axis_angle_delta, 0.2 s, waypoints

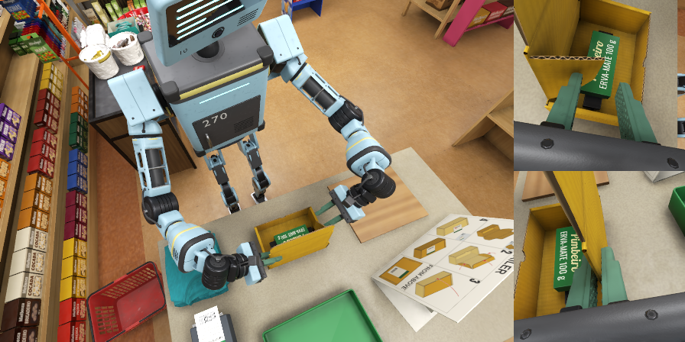R 585 -71 153, 12 85 -52, 99 -11 5, 7. L 554 121 170, -8 -72 -68, -99 10 1, 36. Base. Camera 719 -142 951, -48 17 -86, 45 89 -8

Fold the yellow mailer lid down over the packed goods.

right position: -1.9 0.3 -0.5; rotation: -0.10 -1.00 -0.03 13.0; gripper: 0.0
left position: -2.3 0.1 -1.3; rotation: -0.19 0.04 0.98 1.7; gripper: 3.5
base: 0.0 0.0 0.0
